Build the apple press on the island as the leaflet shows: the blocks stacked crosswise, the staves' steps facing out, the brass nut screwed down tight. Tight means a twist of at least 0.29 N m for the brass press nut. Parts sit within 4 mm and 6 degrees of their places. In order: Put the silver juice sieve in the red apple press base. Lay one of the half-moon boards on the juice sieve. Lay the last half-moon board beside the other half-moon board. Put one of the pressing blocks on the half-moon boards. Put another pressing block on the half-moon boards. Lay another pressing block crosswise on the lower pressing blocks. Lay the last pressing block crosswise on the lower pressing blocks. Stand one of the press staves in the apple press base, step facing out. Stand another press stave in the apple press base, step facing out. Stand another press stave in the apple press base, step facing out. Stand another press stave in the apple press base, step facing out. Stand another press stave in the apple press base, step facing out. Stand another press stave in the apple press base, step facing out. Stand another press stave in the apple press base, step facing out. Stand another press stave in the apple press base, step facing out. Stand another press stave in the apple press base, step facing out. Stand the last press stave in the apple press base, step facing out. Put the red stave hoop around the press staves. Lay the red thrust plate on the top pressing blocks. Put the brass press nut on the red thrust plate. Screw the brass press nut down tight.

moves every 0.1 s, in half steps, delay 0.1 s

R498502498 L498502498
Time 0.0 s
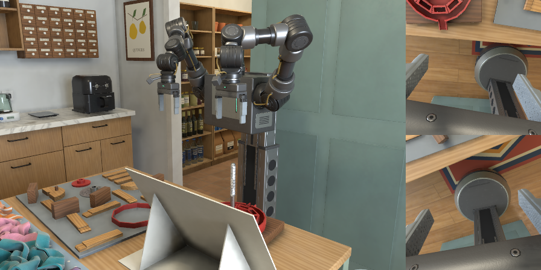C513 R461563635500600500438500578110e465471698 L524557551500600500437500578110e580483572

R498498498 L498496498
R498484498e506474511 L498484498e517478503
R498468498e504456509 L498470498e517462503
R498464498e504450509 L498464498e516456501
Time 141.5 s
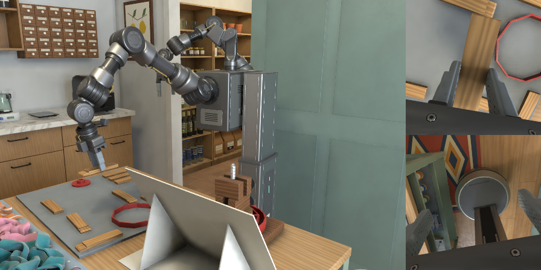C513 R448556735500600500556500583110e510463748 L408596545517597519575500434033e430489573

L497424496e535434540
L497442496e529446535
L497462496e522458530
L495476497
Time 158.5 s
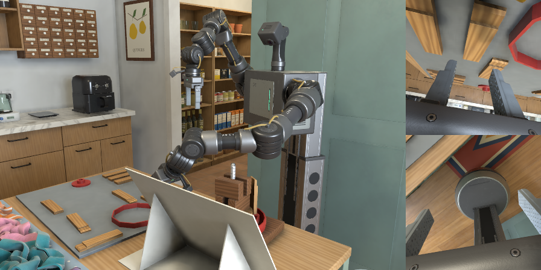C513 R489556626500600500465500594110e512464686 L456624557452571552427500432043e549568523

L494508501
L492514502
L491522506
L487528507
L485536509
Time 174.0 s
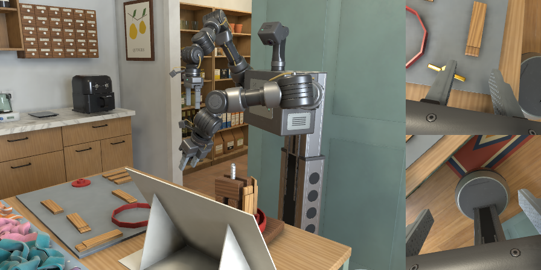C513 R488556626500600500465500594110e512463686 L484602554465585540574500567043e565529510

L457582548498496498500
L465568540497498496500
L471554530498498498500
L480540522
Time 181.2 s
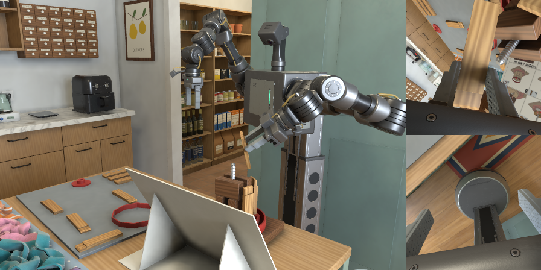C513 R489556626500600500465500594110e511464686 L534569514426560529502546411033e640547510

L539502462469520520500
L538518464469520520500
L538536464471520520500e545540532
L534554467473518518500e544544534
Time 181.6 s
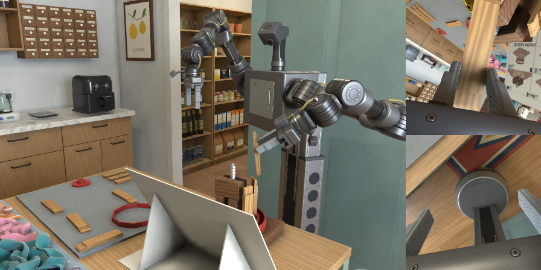C513 R489556626500600500465500594110e511464686 L544571506421555528481523404033e648553514

L529570470475516517500
L516580476478514515500
L507582482482510512500
L494574491485508509500e518522517
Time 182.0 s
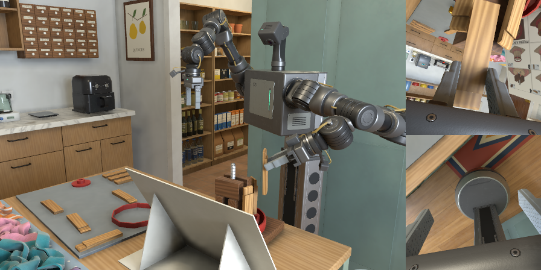C513 R489556626500600500465500594110e511463686 L548584501419551529471507405033e652557518

L487564496489504506500e510520510
L482548502e505516507
L480532504498500500500e503512505
L483518506e503508504
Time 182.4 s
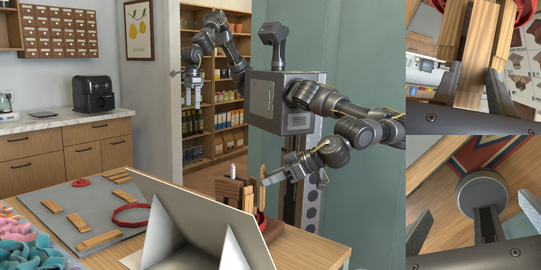C513 R488556626500600500465500594110e511463686 L546595500418550528468500405033e653560519

L486512503
L492508502
hold
hold
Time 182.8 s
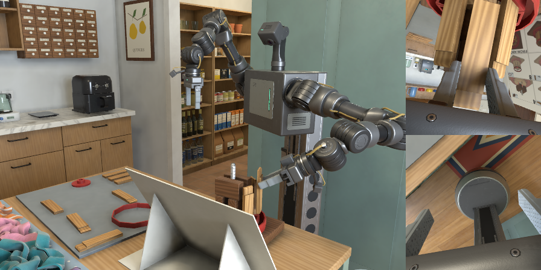C513 R489556626500600500465500594110e511463686 L544597501418550527468500405033e652560518

hold
L496504501
L494506501
L492510502500502500500
L492512502
L492512502
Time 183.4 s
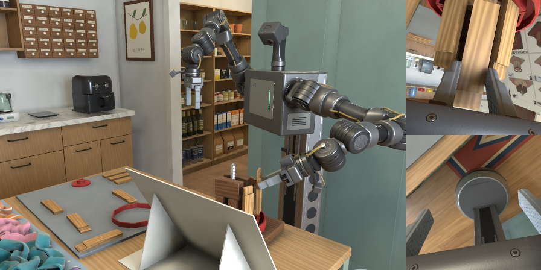C513 R489556626500600500465500594110e511463686 L544597501418550528468500405033e651560518

L492512502
L492512502
L492514502500500502500
L492514502
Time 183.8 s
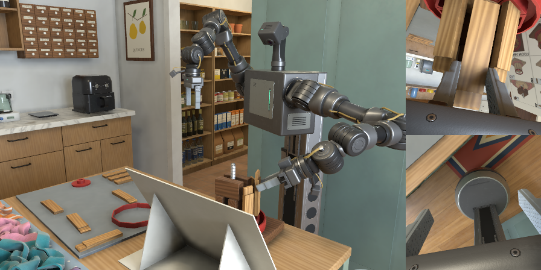C513 R489556626500600500465500594110e511463686 L543599502418550528467500405033e651559517

L492514502
L492512502
L494512501
L494514501
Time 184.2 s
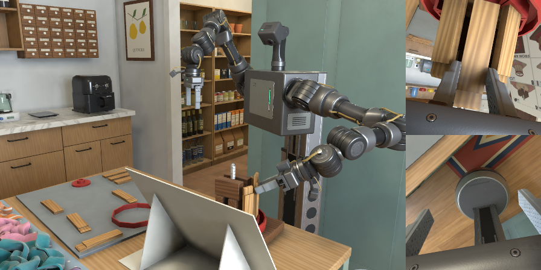C513 R489556626500600500465500594110e511463686 L542601502418549528467500405033e650560517

L496516501
L496514499
L498514500
L496514501
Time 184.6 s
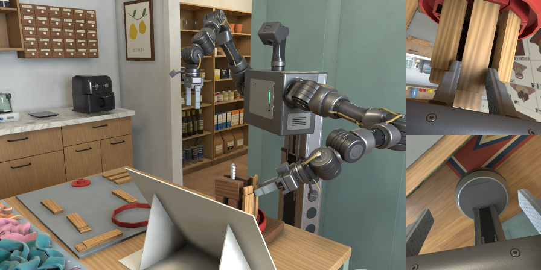C513 R489556626500600500465500594110e511463686 L541603502418549528467500405033e650560517

L496516501
L496514499
L498514498
L496514501
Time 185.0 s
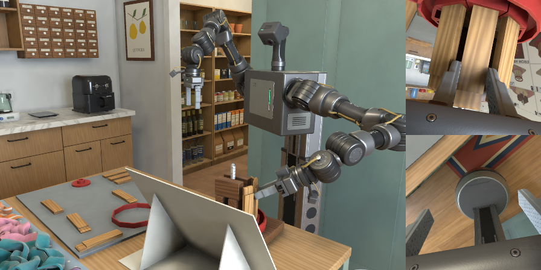C513 R489556626500600500465500594110e511463686 L541606502418549528468500405033e650560517

L496516501
L496514501e510514510
L496514501
L496512499
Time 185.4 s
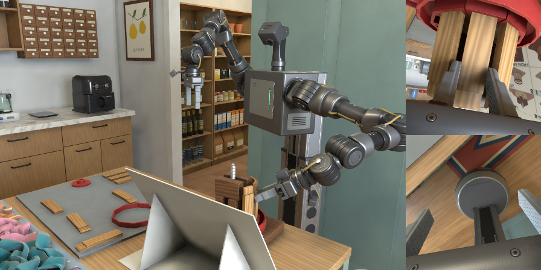C513 R489556626500600500465500594110e511463686 L541608502418549528467500405033e650560517

L498512498
hold
hold
hold
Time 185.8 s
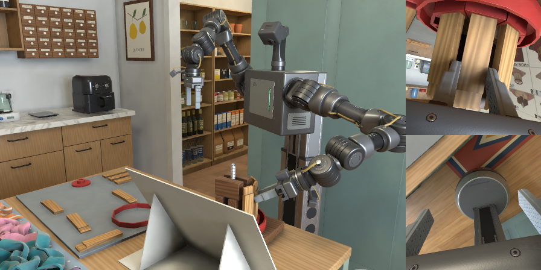C513 R489556626500600500465500594110e511463686 L541608502417549528467500405033e649561517

L495506497500500500500
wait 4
L498504498500500500500
hold
hold
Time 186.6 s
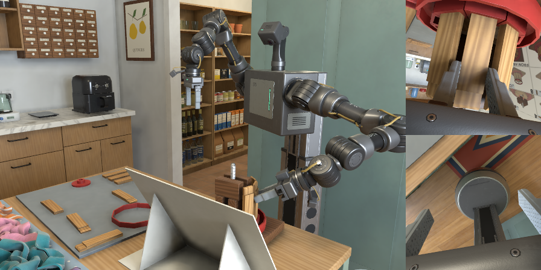C513 R489556626500600500465500594110e511463686 L541608502417548529467500406033e649561517

L496504499
L496504499500500500510
L496504499500500500506
hold
hold
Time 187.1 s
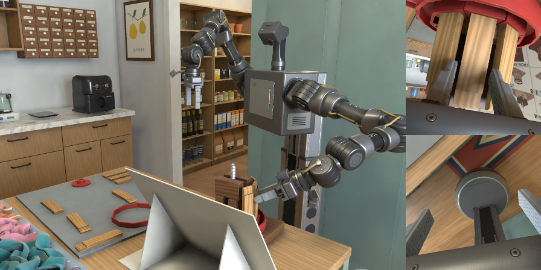C513 R489556626500600500465500594110e511463686 L541608502417548529467500406042e649561517

hold
hold
L500506500500500498500
L502508500
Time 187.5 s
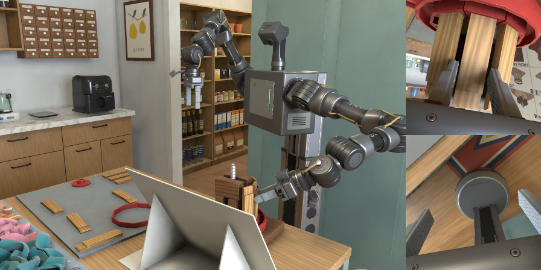C513 R489556626500600500465500594110e511463686 L541608502417548529467500406039e649561517

L506504499
L511496496
L517488493
L521482492
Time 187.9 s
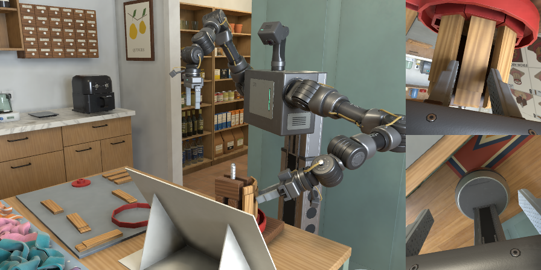C513 R488556626500600500465500594110e511463686 L543608502418549529467500406039e650561517

L521468492
L519454492
L515436493e521500514
L509424496
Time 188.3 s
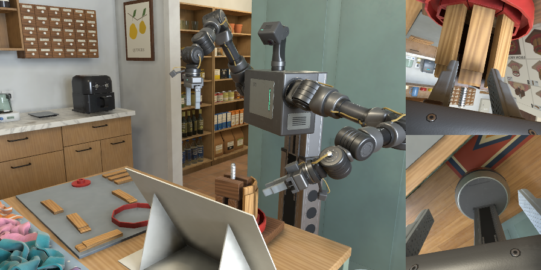C513 R489556626500600500465500594110e511463686 L548600500418549528467500405039e654560519

L504416497
L500416498
L498428498
L496440501500500500500e502498502
